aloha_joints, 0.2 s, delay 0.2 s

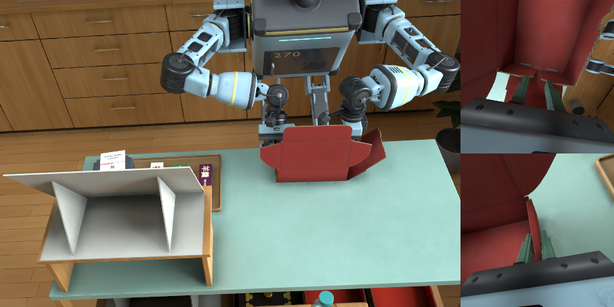R joints 128 33 -108 123 46 -79 101, 532 -119 33, 63 -2 -78, -4 -100 0, 15. L joints 118 26 -79 98 84 -98 -23, 525 96 77, 5 0 -100, -100 6 -5, 33. Torso joints 326. Base. Camera 1599 -212 1184, -70 -3 -72, 1 100 -6
[2.051, 0.462, -1.380, 1.715, 1.468, -1.716, -0.397, 0.30, 2.236, 0.579, -1.890, 2.151, 0.802, -1.386, 1.767, 0.14, 0.326, 0.000, 0.000, 0.000]

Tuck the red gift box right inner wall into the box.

[2.052, 0.461, -1.380, 1.714, 1.469, -1.717, -0.397, 0.30, 2.241, 0.580, -1.883, 2.151, 0.809, -1.389, 1.762, 0.13, 0.326, 0.000, 0.000, 0.000]
